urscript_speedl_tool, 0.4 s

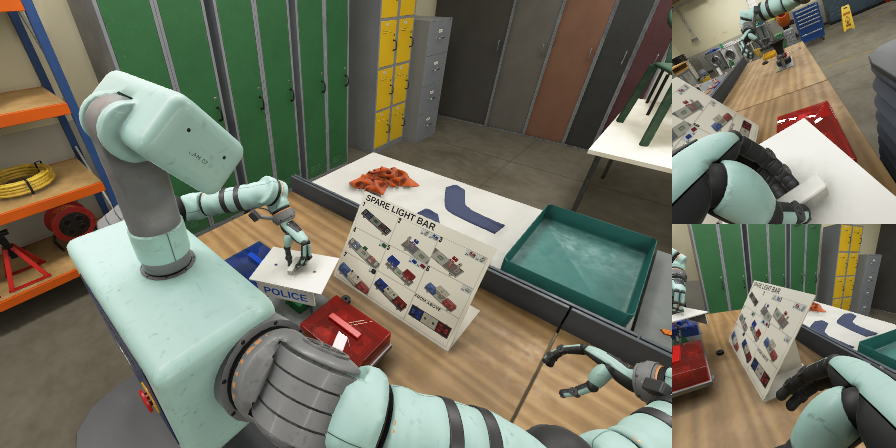R 398 592 355, -70 71 4, 6 0 100, 49, tips 12 8 105, 18 70 106, 3 70 105. L -118 621 702, -14 93 -34, -93 0 38, 11, tips 13 -27 105, 18 -51 104, 4 -50 103. Base. Camera 806, -1 57 82, 100 1 0

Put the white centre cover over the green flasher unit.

speedl(in_tool([-0.001, 0.000, 0.000, 0.00, 0.00, 0.00]), a=5) # right
rq_move(100) # right
set_thumb([0.000, 0.000, 0.000]) # right
set_index([0.000, 0.000, 0.000]) # right
set_middle([0.000, 0.000, 0.000]) # right
speedl(in_tool([0.017, -0.016, 0.018, -0.24, 0.00, 0.61]), a=5) # left
rq_move(255) # left
set_thumb([0.000, 0.000, 0.000]) # left
set_index([0.000, 0.000, 0.000]) # left
set_middle([0.000, 0.000, 0.000]) # left
set_base([0.000, 0.000, 0.000])
